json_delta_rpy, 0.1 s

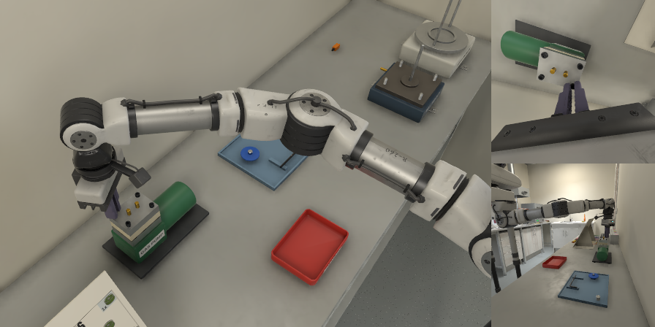R 861 246 148, -1 -1 -100, -44 90 0, 8. Base. Camera 379 533 866, 36 -55 -75, -82 -57 3

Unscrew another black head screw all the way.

{"arm": {"position": {"x": 0.2, "y": 0.2, "z": 0.3}, "rotation": {"roll": -0.1, "pitch": -0.2, "yaw": 0.6}, "grip": 0.00}}
